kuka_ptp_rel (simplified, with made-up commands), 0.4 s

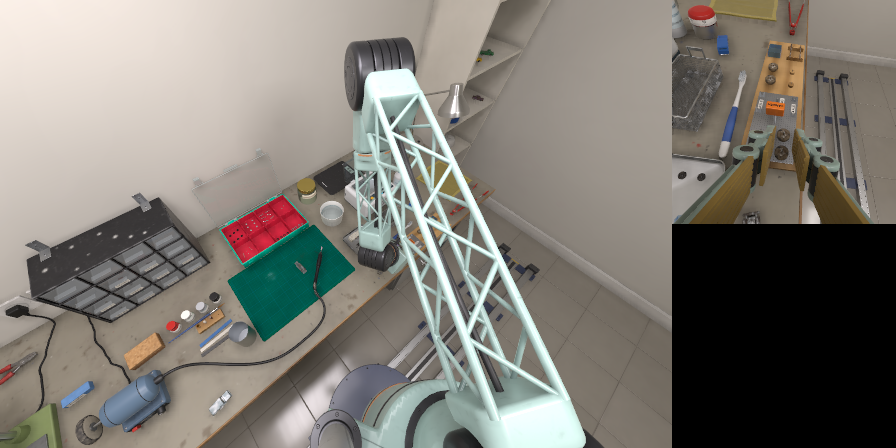R joints -32 73 135 -136 60 29, 609 124 824, 58 -34 -74, -51 -86 0, 26. Torso joints 340. Base. Camera 47 235 1758, 53 19 -83, 34 -94 0

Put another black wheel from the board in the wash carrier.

PTP_REL {A1 0.90, A2 -5.02, A3 -4.03, A4 11.87, A5 -7.63, A6 -6.54}
GRIP(34.0)
